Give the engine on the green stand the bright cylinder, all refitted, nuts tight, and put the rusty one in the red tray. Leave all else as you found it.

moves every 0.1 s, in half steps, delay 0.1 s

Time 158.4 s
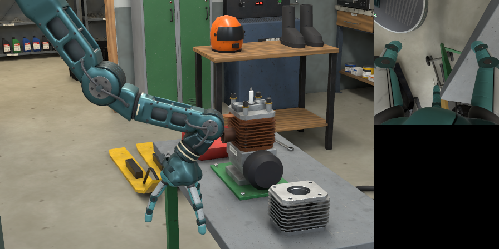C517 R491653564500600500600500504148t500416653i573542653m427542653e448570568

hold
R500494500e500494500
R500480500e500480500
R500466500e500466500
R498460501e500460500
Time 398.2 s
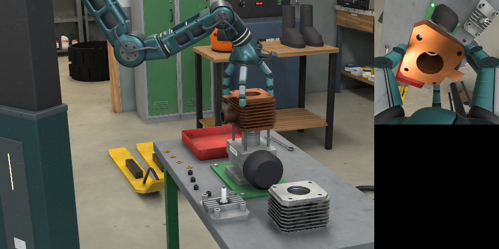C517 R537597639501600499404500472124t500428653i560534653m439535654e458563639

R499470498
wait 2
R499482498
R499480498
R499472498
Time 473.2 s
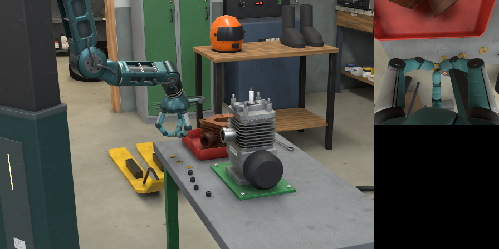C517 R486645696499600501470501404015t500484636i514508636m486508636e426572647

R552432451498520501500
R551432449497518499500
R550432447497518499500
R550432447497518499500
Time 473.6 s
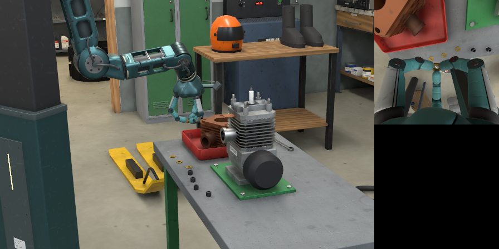C517 R497630685498600501457500410015t500484636i514508636m486508636e428572647

R550434447500520500500
R550434447500520500500
R550434447497520499500
R549434446497520499500
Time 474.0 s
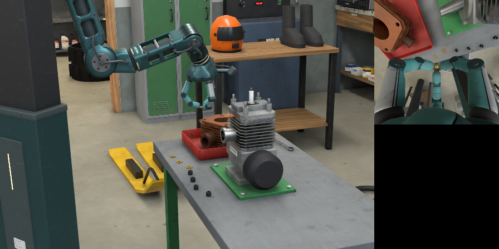C517 R509615673499600501444501417015t500484636i514508636m486508636e436571646

R552436442497520499500
R552442442499520498500
R552450439499522498500
R550462438498524501500
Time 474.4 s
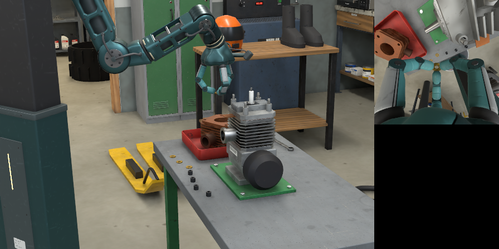C517 R520601661500600501432500427015t500484636i514508636m486508636e447567644

R541480448498522501500
R529496462500516500500
R514502480
hold
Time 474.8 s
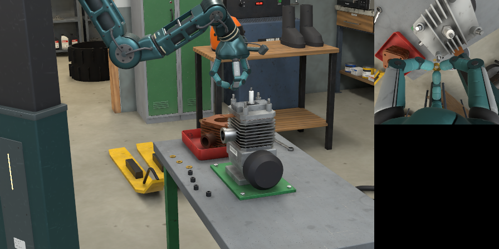C517 R529596649499600501421500439015t500484636i514508636m486508636e455564641

R499500503499500498500
hold
R500502500
R500510500
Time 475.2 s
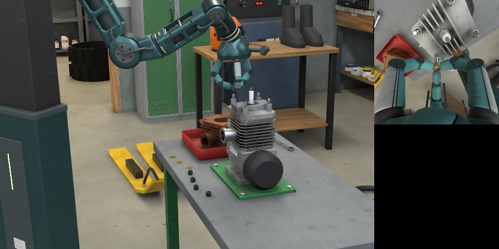C517 R529596649500600500421500439015t500484636i514508636m486508636e455564641

R498518501
R498518501
R498514501
R498514501
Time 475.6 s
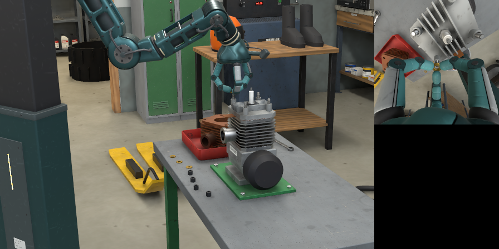C517 R529599649500600500421500439015t500484636i514508636m486508636e453564641

R498514501
R500516500
R500516500i497498498m503498499
R500510500t500501499i499499499m501499499
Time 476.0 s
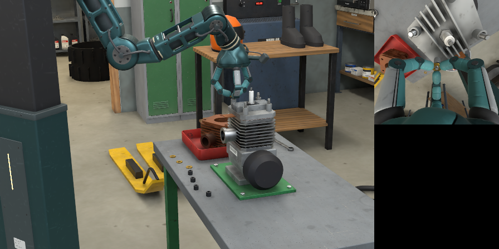C517 R529602649500600500421500439015t500484636i514508636m486508636e452565641

Rt500499500i501500500m499500500
Rt500498500i501501500m499501500
Rt500497500i502501500m498501500
Rt500497500i503502500m497502500
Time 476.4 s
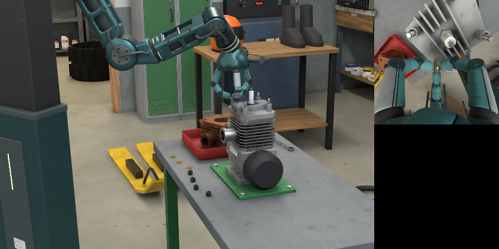C517 R529604649500600500421500439016t500484636i514508636m486508636e452565641

Rt500493500i506504500m494504500
R500500500
hold
hold
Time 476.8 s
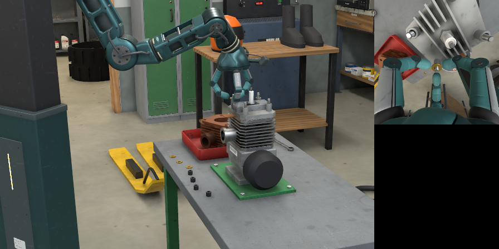C517 R529604649500600500421500439029t500477636i520511636m481511636e452565641

hold
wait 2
R500480500
R495466503500498500500
R470474513500490500500
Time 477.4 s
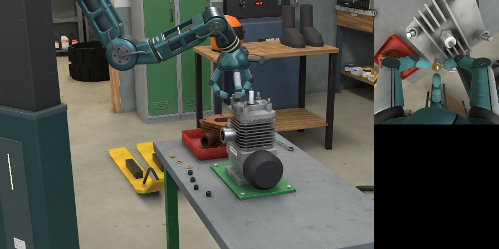C517 R529602649500600500421500439032t500475636i521512636m479512636e452565641

R446496527499482503500
R437526539499478503500
R438550545499476503500
R443566549502476503500
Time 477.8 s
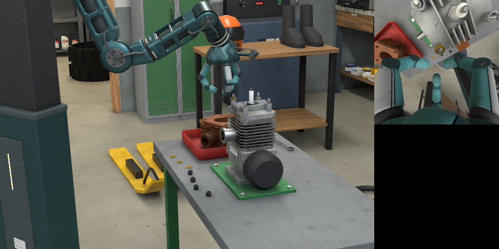C517 R520601654499600500428499430032t500475636i521512636m479512636e446568642

R450572550502478503500
R454572548501480502500
R455572550501482502500
R453572551503482501500
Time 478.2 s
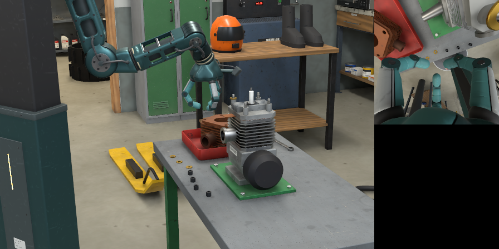C517 R508616665497600500441498419032t500475636i521512636m479512636e435571644

R453572551502482499500
R452572549502482499500
R452572549502480499500
R452572549502480499500
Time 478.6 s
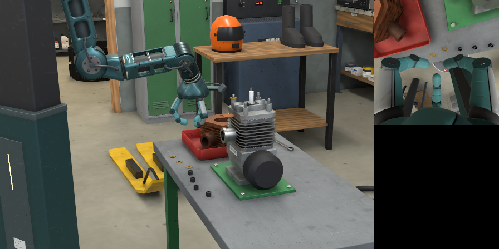C517 R498632676497600500453498412032t500475636i521512636m479512636e427572645

R452570549501482497500
R453570546501482497500
R456566540501482497500
R467552531501486497500
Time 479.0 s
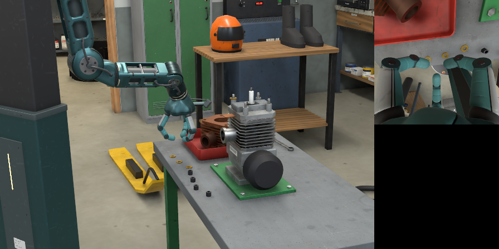C517 R487648687498600499467499406032t500475636i521512636m479512636e424573645

R477538520502490499500
R487520510
hold
R500500500502500499500
